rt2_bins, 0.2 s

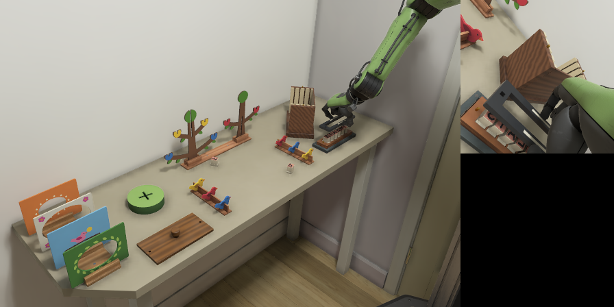R 65 -584 73, -27 -10 -96, 31 -95 1, 24, tips 16 20 106, 16 74 108, 7 44 64, -10 43 57. Base. Camera 1007 491 818, -37 -76 -54, -90 43 2

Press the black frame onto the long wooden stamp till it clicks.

0 128 128 125 128 128 128 229 128 128 128 128 128 128 128 128 128 128 128 128 128 128 128
